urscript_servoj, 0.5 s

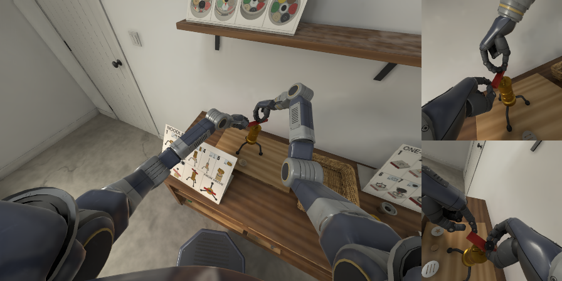R joints 7 59 -3 46 29 -79 -37, 688 -179 287, -6 7 -100, 82 57 -1, 16, tips 11 32 124, 23 63 125, 5 62 125, -11 43 56, -22 42 50. L joints 2 48 -47 64 34 -49 24, 624 -92 252, 3 -37 -93, -92 34 -17, 0, tips 33 -78 95, 29 -111 121, 5 -40 64, -10 -37 59, -22 -37 55. Torso joints 728. Base. Head 7 52. Camera 111 8 802, 61 7 -79, 12 -99 0
servoj([0.1306, 1.0357, -0.0502, 0.7979, 0.5049, -1.3744, -0.6502]) # right
rq_move(213) # right
set_thumb([0.011, 0.032, 0.124]) # right
set_index([0.023, 0.063, 0.125]) # right
set_middle([0.005, 0.062, 0.125]) # right
set_ring([-0.011, 0.043, 0.056]) # right
set_little([-0.022, 0.042, 0.050]) # right
servoj([0.0308, 0.8399, -0.8122, 1.1113, 0.5966, -0.8582, 0.4172]) # left
rq_move(255) # left
set_thumb([0.033, -0.078, 0.095]) # left
set_index([0.029, -0.111, 0.121]) # left
set_middle([0.005, -0.040, 0.064]) # left
set_ring([-0.010, -0.037, 0.059]) # left
set_little([-0.022, -0.037, 0.055]) # left
set_torso([0.728])
set_base([0.000, 0.000, 0.0000])
set_head([0.1198, 0.8999])

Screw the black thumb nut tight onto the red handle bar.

servoj([0.1295, 1.0325, -0.0506, 0.8015, 0.5004, -1.3677, -0.6403]) # right
rq_move(211) # right
set_thumb([0.012, 0.030, 0.123]) # right
set_index([0.023, 0.064, 0.125]) # right
set_middle([0.005, 0.064, 0.124]) # right
servoj([0.0107, 0.8774, -0.8008, 1.0338, 0.6478, -0.8306, 0.3637]) # left
set_index([0.030, -0.103, 0.124]) # left
set_middle([0.005, -0.041, 0.064]) # left
set_little([-0.022, -0.037, 0.054]) # left
set_base([0.000, 0.000, -0.0001])
